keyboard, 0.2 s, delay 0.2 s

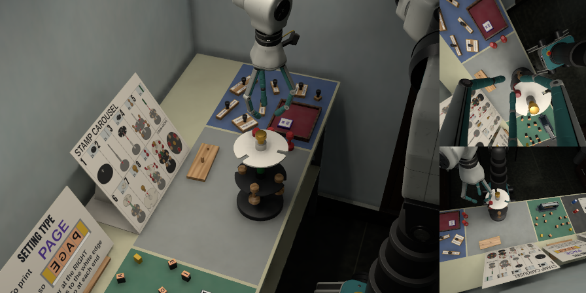R 78 887 1029, 0 100 0, 16 0 -99, 40, tips 0 -27 199, 22 13 199, -23 13 199. Base. Camera 1140, -3 70 71, 100 4 0

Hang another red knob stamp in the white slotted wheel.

> d18 f37 w28
